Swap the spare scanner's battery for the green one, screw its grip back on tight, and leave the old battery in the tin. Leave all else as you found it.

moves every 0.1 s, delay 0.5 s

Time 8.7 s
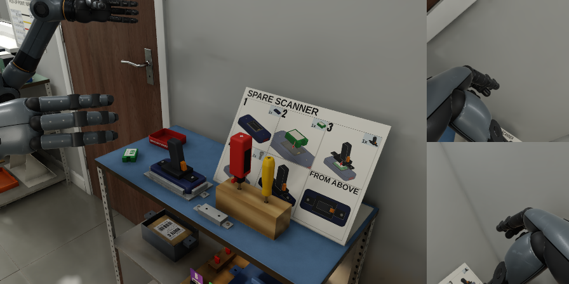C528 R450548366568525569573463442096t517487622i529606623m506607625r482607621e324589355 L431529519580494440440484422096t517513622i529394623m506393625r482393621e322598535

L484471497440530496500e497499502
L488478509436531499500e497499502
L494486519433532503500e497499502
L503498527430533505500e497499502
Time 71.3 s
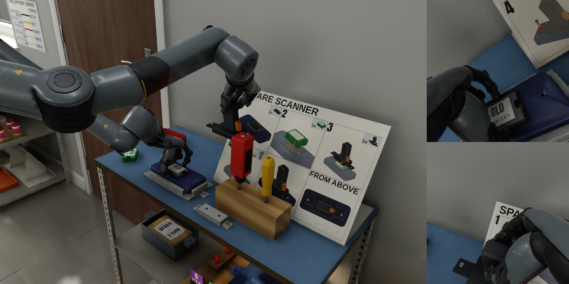C528 R510587473468590530568500574022t517525623i525563625m506563624r486543556e435552391 L470642480501600501443502418030t517486612i527422613m506456574r487460566e375585502

Lt500498498i500502498m500499500r500500501
Lt500499499i500502499m500500499r500501500
Lt500497500i500503499m500500498r500500498
Lt500501499i500501499m500500501r500499500
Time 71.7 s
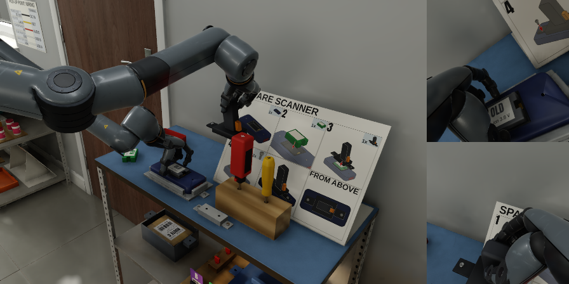C528 R510587473468590530567500574022t517525623i525563625m506563624r486543556e435552391 L470642480501600501443502418031t517486610i527422611m506456575r487460566e375585502

Lt500501500i500502499m500500501r500500501
Lt500498499i500504498m500501500r500499500
L500501500t500499499i500499500m500500501r500500501
L500503500i500501500m500500499r500500499
L499504500t500500499i500497501m500500501r500501501
L499504500
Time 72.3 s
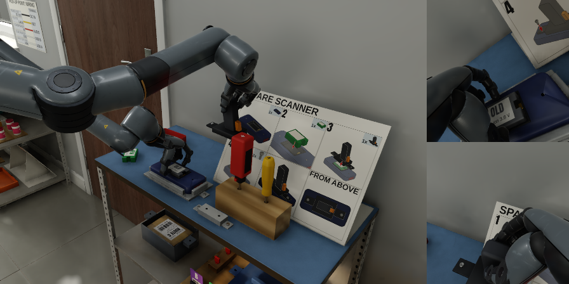C528 R510587473468590530567500574022t517525623i525563625m506563624r486543556e435552391 L470642480501600501443502418027t517484609i527425609m506456575r487459566e375585502

L500504500e501498502
L500504500e502497503
hold
hold
Lt500499501
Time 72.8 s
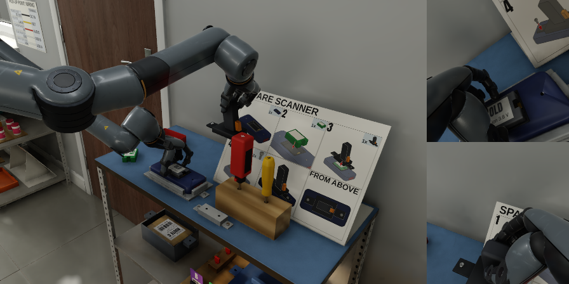C528 R510587473468590530567500574022t517525623i525563625m506563624r486543556e435552391 L470643480501600501443502418026t517483608i526426609m506456574r487460566e375585501

Lt500496501
hold
Lt500499501
Lt501499500i500504499m500500499r500500499
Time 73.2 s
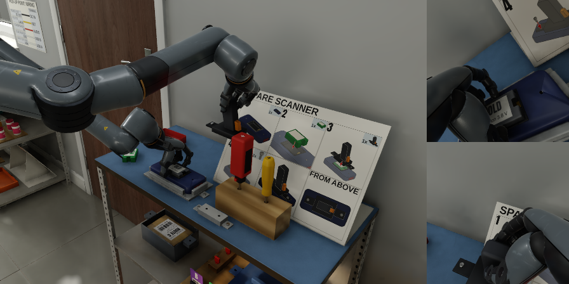C528 R509587473468590530567499574022t517525623i525563625m506563624r486543556e435552391 L470643480502600501443502418026t517483607i527424609m506457575r487460567e375584502

Lt501498500i500505499m500500497r500500497
hold
Lm500500497r500500497
Lm500500497r500500497
Lm500500497r500499498
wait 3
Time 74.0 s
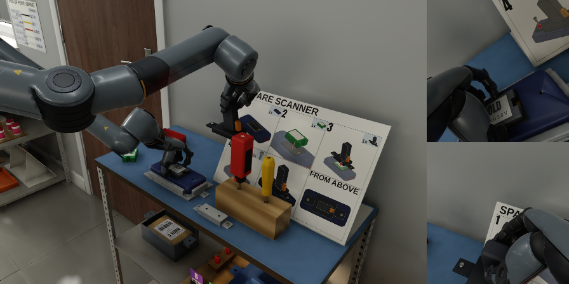C528 R509587473468590530567500574022t517525623i525563625m506563624r486543556e435552391 L470643480502600501443502418024t517481607i527424609m506457573r487460565e375584502

L499500500
L499496500
L500492500
L500488501t500495499i500505498m500499498r500499498
L499482502500501500500t500494499
L498478504500503500500i500506499m500500497r500500497
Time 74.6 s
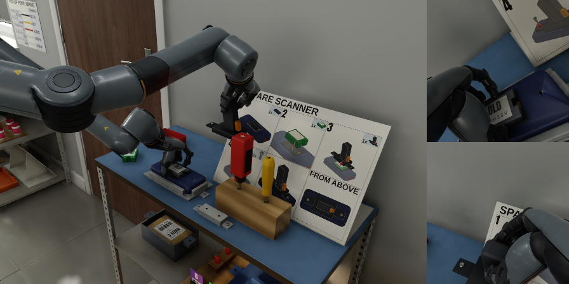C528 R509587473468590530567499574022t517525623i525563625m506563624r486543556e435552391 L470643480502600501443502418024t517481607i527424609m506457569r487459562e375584502

L497482513501508500500t501493499i500506499m500500497r500499498
L495490524502513500500r500499498
L493495531502517501500t501492499i500507498m500499498r500499498
R499499502 L493495534502519501500e482500541
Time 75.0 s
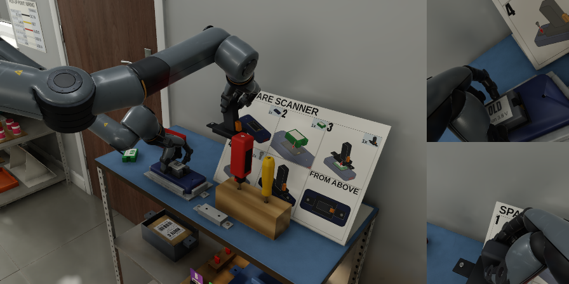C528 R510587473468590530567500574022t517525623i525563625m506563624r486543556e435552391 L470640480501600501443502418024t517481607i527426609m506456568r487459561e376584503

L493495534502519501500e481497541
L493496532502519500500e480495538
R500500498 L493496532501519500500
L493495532502519501500
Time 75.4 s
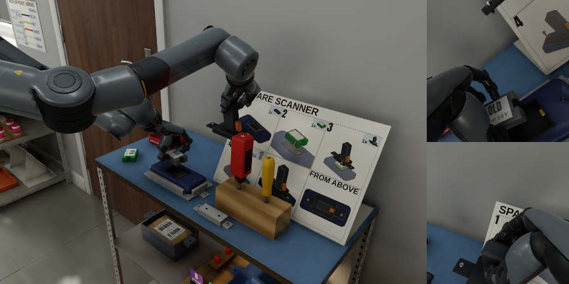C528 R510587473468590530568500574022t517525623i525563625m506563624r486543556e435552391 L468633487501600503431503427023t517481608i526426609m506456565r487458558e373585512

L493495533502519501500
L493496533502519500500
L493495534501519500500
L493495533501519501500
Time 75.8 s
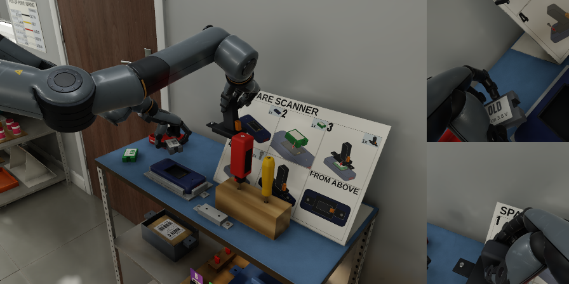C528 R510587474468590530567500574022t517525623i525563625m506563624r486543556e435552391 L465632502502600506413504450023t516480608i526426609m506455564r486458557e365584529

R500499500 L493496533502518501500e485479525
L493498533502518500500
L494501532502519500500
L495506531502519501500
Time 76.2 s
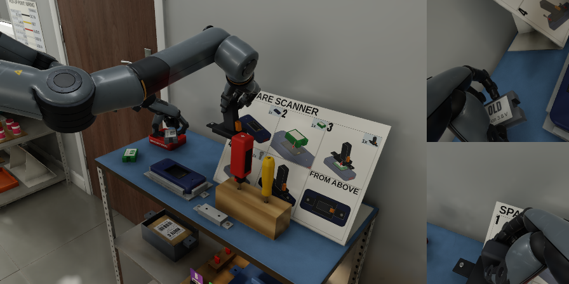C528 R510587473468590530567500574022t517525623i525563625m506563624r486543556e435552391 L463630516503600508403504477023t516480608i526426609m506455564r486458557e356580542

L495510529502518501500
L496512526501517500500
L497511520501513500500
L498509514501510500500
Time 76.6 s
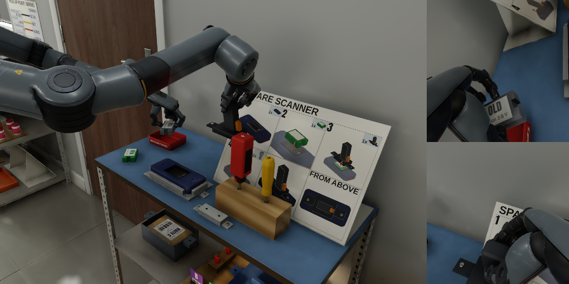C528 R510587473468590530567500574022t517525623i525563625m506563624r486543556e435552391 L460629530504599510400504505023t516480608i526426609m506455564r486458557e349572553

L498505508
L499501503
hold
hold
